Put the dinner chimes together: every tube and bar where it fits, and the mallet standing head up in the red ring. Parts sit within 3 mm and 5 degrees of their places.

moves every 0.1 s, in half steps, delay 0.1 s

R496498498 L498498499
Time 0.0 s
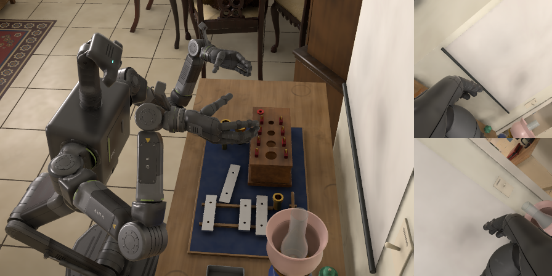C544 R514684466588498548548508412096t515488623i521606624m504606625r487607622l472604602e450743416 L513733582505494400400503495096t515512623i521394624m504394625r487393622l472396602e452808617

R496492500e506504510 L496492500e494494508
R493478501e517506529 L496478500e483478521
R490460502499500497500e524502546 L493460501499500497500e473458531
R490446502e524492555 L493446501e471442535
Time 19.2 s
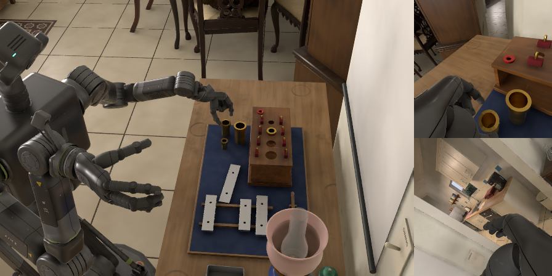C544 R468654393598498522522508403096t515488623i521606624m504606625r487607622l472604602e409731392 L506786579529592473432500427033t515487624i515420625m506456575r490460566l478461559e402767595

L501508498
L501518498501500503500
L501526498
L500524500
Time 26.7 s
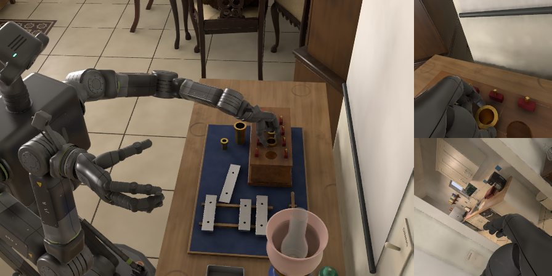C544 R468654392598498522522508403096t515488623i521606624m504606625r487607622l472604602e409731392 L544778537525592470423500436022t515479624i515429626m507455563r490457556l478458551e452749585

Lt500502500i500498500
Lt500503500i500498500
Lt500505500i500495500m500501502r500501501l500501501
Li500496500m500501505r500501502
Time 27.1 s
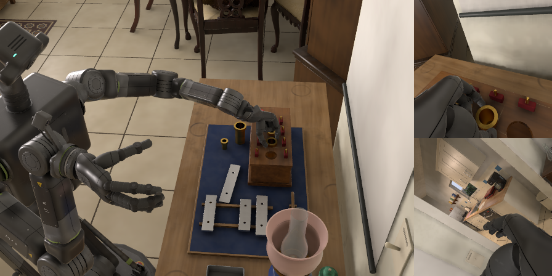C544 R468654392598498522522508403096t515488623i521606624m504606625r487607622l472604602e409731392 L544778538525592470423500436026t515481624i515426626m507455563r490457556l478458551e452749585

Lt500502500i500498500m500502507r500502506l501502505
Lt500499500m500501507r500501504l501501504
Lt500499500m500500506r500501506
Lr500501505l500500502
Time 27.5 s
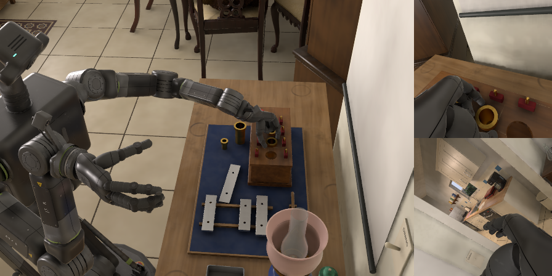C544 R468654392598498522522508403096t515488623i521606624m504606625r487607622l472604602e409731392 L544778538525592470423500436029t515484624i514423626m507457571r490459561l479460555e452749585

Lr500502503
Lr500500502l500500502
Lr500500501
Lm500500501l500500502
L496490498
L496478498e504488504
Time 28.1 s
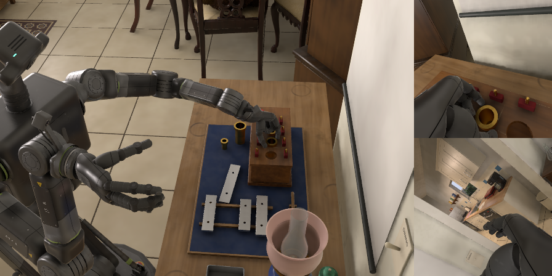C544 R468654392598498522522508403096t515488623i521606624m504606625r487607622l472604602e409731392 L544778538525592470423500436029t515483624i514423626m507457574r490460566l478460558e452749585

L493456501498498499500l501500501
L485434508499494497500
L460436522497492496500t500498500i501503500
L428458542497490496500t500494499i501508499m500500498r500500499l500500499e455446572
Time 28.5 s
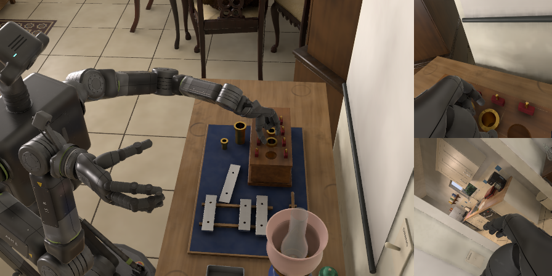C544 R468654392598498522522508403096t515488623i521606624m504606625r487607622l472604602e409731392 L543772538526592470424500435029t515483624i515423626m507457574r490460566l479461559e452746586

L409486553498492499500t500499500i500503500m499500500r500500501l500501500e437416594
L417500546t500499500e439420581
L430508532499498502500i500498500m500500501r500500501l500500501e447460552
L440510526497498501500i500499500e444518528
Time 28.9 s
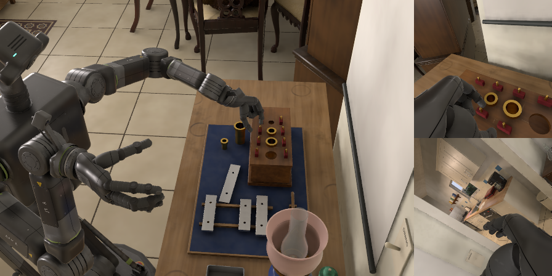C544 R468654393598498522522507403096t515488623i521606624m504606625r487607622l472604602e409731392 L530767546530591470428501431024t515481624i515427626m506457574r490460566l479461559e443733600

L432514533498496499500e424564518
L415522549498494499500
L404540557498492499500
L410562555498492499500
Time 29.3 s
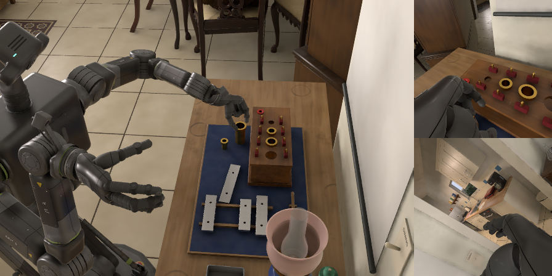C544 R468654392598498522522508403096t515488623i521606624m504606625r487607622l472604602e409731392 L517770552530590469429500430024t515481624i515426626m506457574r490460566l479461560e429742605

L435580537e396554497
L467590517e436534495
L492578503e470520492
L501558498e488516492
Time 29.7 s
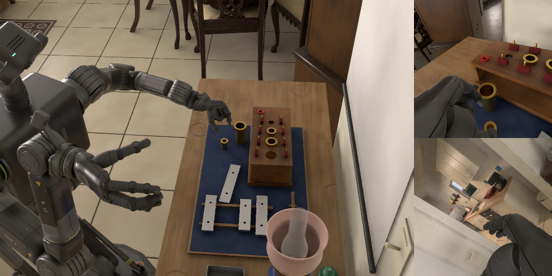C544 R468654393598498522522507403096t515488623i521606624m504606625r487607622l472604602e409731392 L504784561532590470431500427024t515481624i515426626m506457574r490460566l479461560e409754604

L502530496e494508495
L499514497
hold
hold
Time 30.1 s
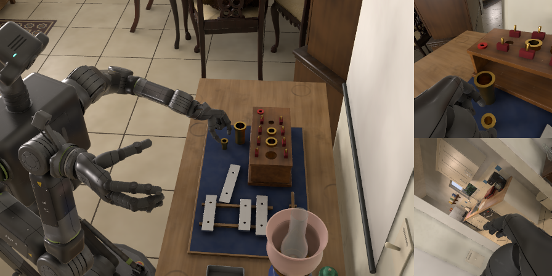C544 R468654393598498522522508403096t515488623i521606624m504606625r487607622l472604602e409730392 L504792561532590470431500427024t515481624i515426626m506457574r490460566l479461560e407756603

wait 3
L501498498
L502498496
hold
L501498498
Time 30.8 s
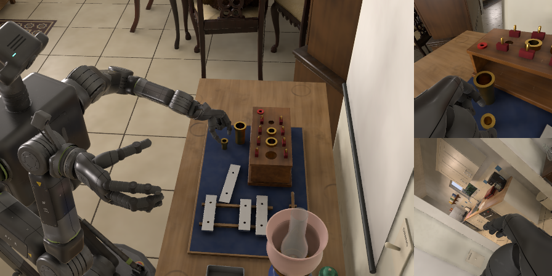C544 R468654393598498522522508403096t515488623i521606624m504606625r487607622l472604602e409731392 L504792560532590470431500427024t515481624i515426626m506457574r490460566l479461560e407756603

hold
hold
L498508499
L496518498501500498500
L496528498
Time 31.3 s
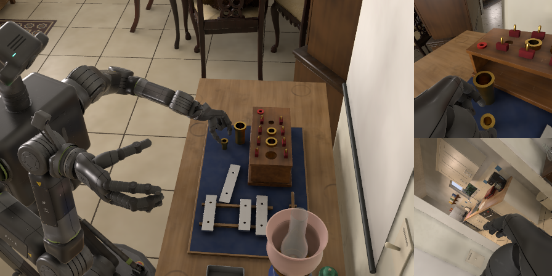C544 R468654393598498522522508403096t515488623i521606624m504606625r487607622l472604602e409731392 L504793561532590470431500427024t515481624i515426626m506457574r490460566l479461560e408756603

L498524499
L498516499
hold
L499500497
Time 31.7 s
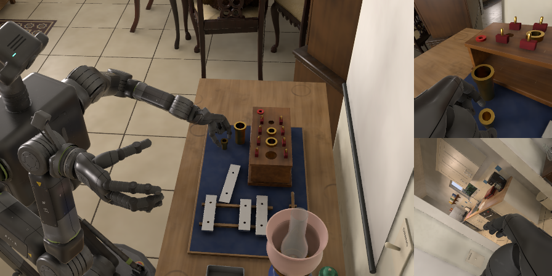C544 R468654393598498522522508403096t515488623i521606624m504606625r487607622l472604602e409731392 L504797561532590470431500427024t515481624i515426626m506457574r490460566l479461560e406758602

Lt500498500i500504500
Lt500495500i500506500
Li500506500
Lt500496500i500506500
Lt500496500i500506500
